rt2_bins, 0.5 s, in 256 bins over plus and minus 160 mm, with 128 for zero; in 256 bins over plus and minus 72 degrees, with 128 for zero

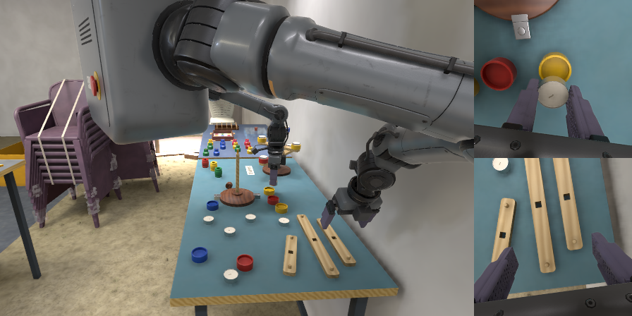R 429 -228 942, 22 39 -89, 87 -50 0, 94. L 579 212 865, 0 1 -100, 72 70 0, 37. Base. Camera -167 -584 1336, 54 78 -33, 82 -57 1

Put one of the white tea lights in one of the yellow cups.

0 128 128 128 128 128 128 0 122 134 117 128 128 128 166 128 128 128
